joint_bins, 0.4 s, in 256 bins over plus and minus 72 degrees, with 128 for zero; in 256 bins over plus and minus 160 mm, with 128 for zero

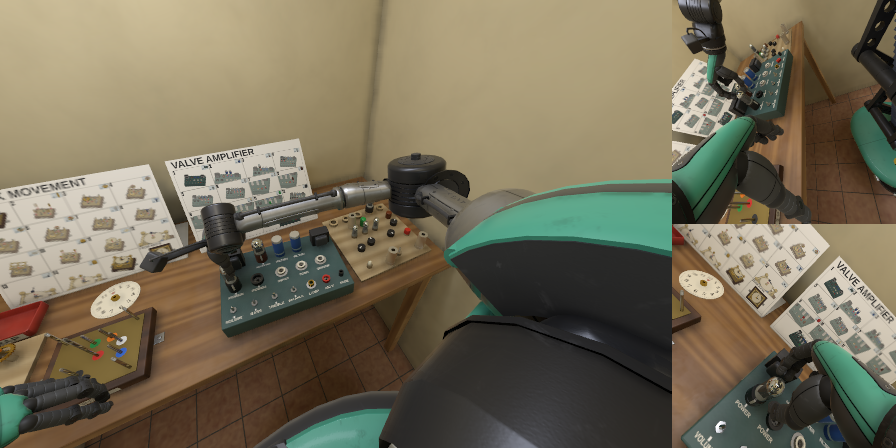R joints 73 35 -88 108 37 -75 77, 489 -40 149, 1 1 -100, 100 4 1, 36, tips 15 21 125, 24 72 125, 7 72 125, -10 41 64, -22 39 57. L joints 102 93 -117 128 108 -50 -52, 316 243 162, 0 0 -100, -26 97 0, 96, tips 15 12 123, 21 -106 124, 4 -106 125, -13 -107 122, -28 -104 102. Torso joints 383. Base. Head -37 42. Camera 75 -50 588, 58 -45 -68, -60 -80 1

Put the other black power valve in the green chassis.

130 149 132 136 133 124 132 98 128 128 128 128 128 128 128 128 128 128 127 129 128 128 130 128 128 128 128 128 128 128 255 128 128 128 128 128 128 128 128 128 128 128 128 128 128 128 128 128 128 128 128 128
